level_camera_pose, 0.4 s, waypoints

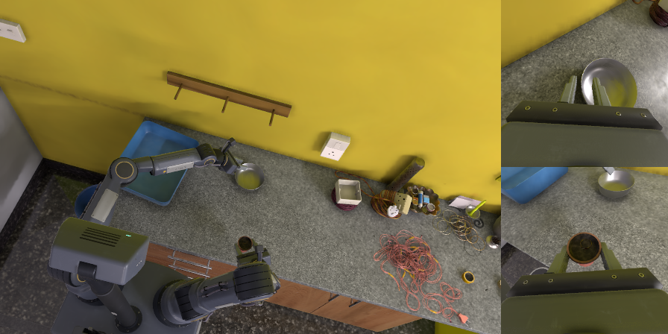R 187 1487 477, -26 59 77, 95 0 32, 54. L 177 1527 838, 70 68 23, 47 -19 -86, 28. Camera 1576, 12 87 47, 99 -14 0
R547872369474559577595500532054 L544882459570568523547481414028

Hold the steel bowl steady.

R543870373472559576594500534049 L527860455570567526548483414028
